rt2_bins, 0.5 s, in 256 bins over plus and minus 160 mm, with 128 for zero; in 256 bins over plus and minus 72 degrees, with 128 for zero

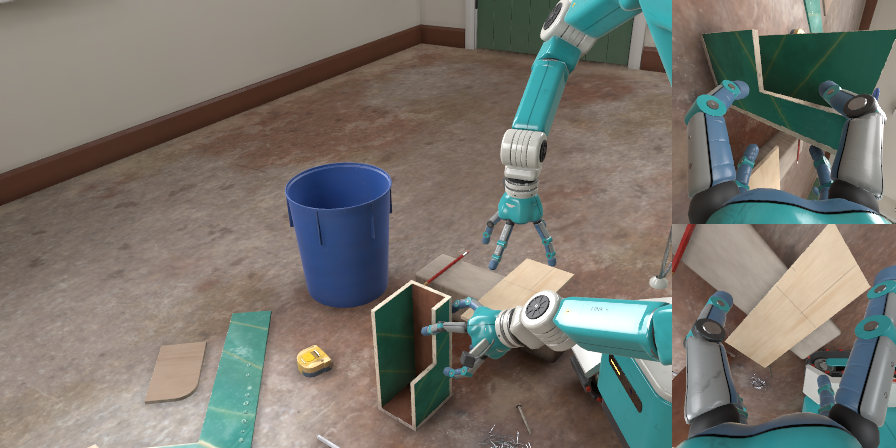R 303 -360 197, 1 1 -100, -71 71 1, 126, tips 0 -71 123, 96 0 108, 0 72 123, -93 0 111. L 472 -149 161, 58 -58 -57, 78 22 58, 95, tips 0 54 124, 54 0 123, 0 -54 123, -54 0 123. Camera 631 722 885, 2 -88 -48, -100 3 -9

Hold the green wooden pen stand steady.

0 124 131 121 127 129 129 0 128 128 128 128 128 128 128 128 128 128 128 128 128 128 128 128 128 128 70 128 124 128 125 128 128 128 131 128 131 128 128
